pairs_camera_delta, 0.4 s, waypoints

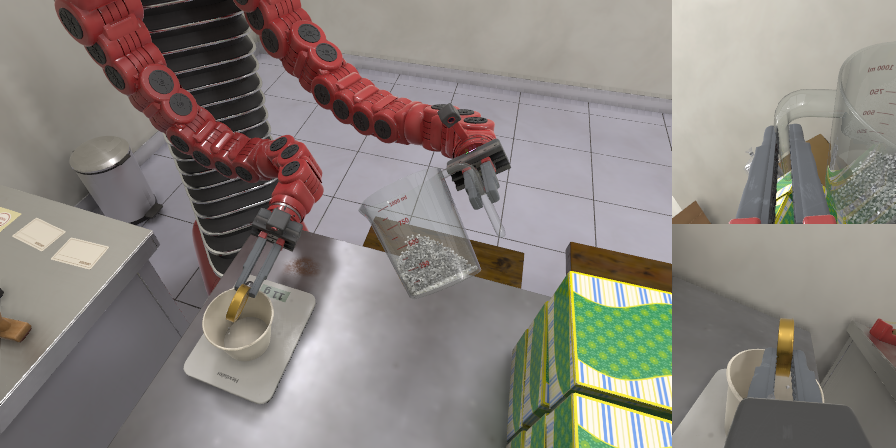R -142 101 655, -32 77 -55, -92 -39 0, 13. L 183 -34 503, -23 46 -86, -82 38 42, 9. Camera 695, -4 -67 -74

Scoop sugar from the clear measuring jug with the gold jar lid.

R: position x=+0 y=+1 z=+2 rotation rx=-9.3 ry=+33.5 rz=-22.7 grip=-13 | L: position x=+0 y=+0 z=+0 rotation rx=-0.2 ry=-0.2 rz=+0.2 grip=-9
